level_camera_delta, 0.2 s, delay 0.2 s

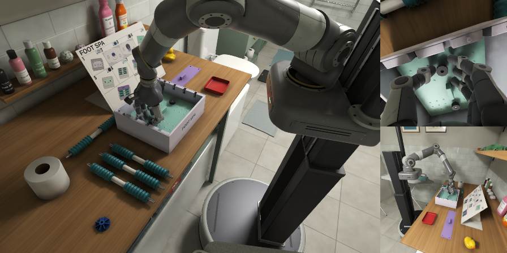R -125 656 724, -2 100 3, -65 -4 76, 39, tips 0 -30 175, 30 17 178, 0 32 178, -30 30 178. Base. Camera 731, 4 69 72, 100 -6 0

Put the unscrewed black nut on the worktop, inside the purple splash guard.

R504501500499500499501t500499500i500500499m500499500r500500500
